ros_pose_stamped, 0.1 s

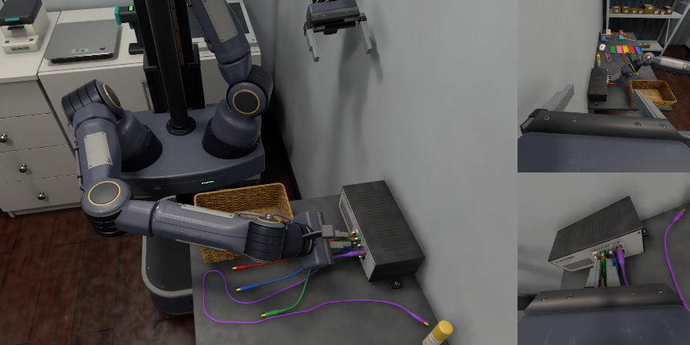R 473 342 847, -19 83 -52, 94 0 -35, 10. L 156 399 1124, 90 2 -43, -1 -100 -7, 110. Camera 900 77 1571, -67 12 -73, 17 98 0
right_pose: {position: {x: 0.4726, y: 0.3421, z: 0.8473}, orientation: {x: -0.675, y: -0.554, z: -0.217, w: 0.437}}
right_gripper: {position: 0.0096}
left_pose: {position: {x: 0.1565, y: 0.3992, z: 1.1235}, orientation: {x: -0.847, y: 0.024, z: -0.531, w: 0.027}}
left_gripper: {position: 0.1100}

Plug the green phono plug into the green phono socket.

right_pose: {position: {x: 0.4724, y: 0.3466, z: 0.8474}, orientation: {x: -0.675, y: -0.554, z: -0.217, w: 0.437}}
right_gripper: {position: 0.0000}
left_pose: {position: {x: 0.1568, y: 0.3987, z: 1.1236}, orientation: {x: -0.846, y: 0.024, z: -0.531, w: 0.028}}
